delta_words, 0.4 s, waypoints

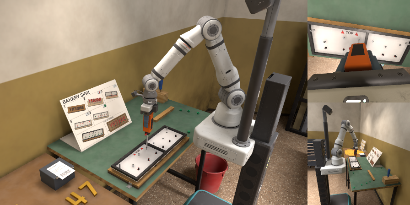R 13 739 1228, 0 100 0, 36 0 93, 42. Base. Camera 1762, 3 45 89, 100 -6 0

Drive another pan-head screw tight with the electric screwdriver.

R down 8 tipaway 0 close 10 B500500500
